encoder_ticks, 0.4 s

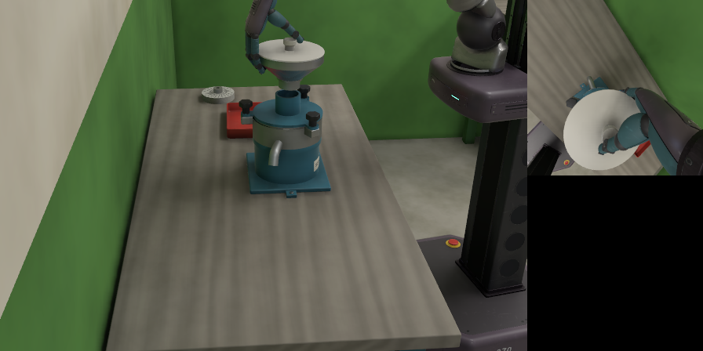R joints -20 40 -29 59 18 84 -10, 591 62 314, -59 -5 -81, 81 7 -59, 90, tips 15 1 126, 20 110 120, 4 102 126, -13 102 122, -28 104 102. Torso joints 638. Base. Camera 996 1455 784, -22 -85 -48, -97 25 0
1821,2503,1720,2721,2257,3000,1936,90,15,1,126,20,110,120,4,102,126,-13,102,122,-28,104,102,638,0,0,2048

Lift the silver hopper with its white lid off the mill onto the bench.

1716,2486,1728,2731,2242,3003,2067,75,16,31,127,21,97,124,4,88,126,-13,104,122,-28,105,101,638,0,0,2048
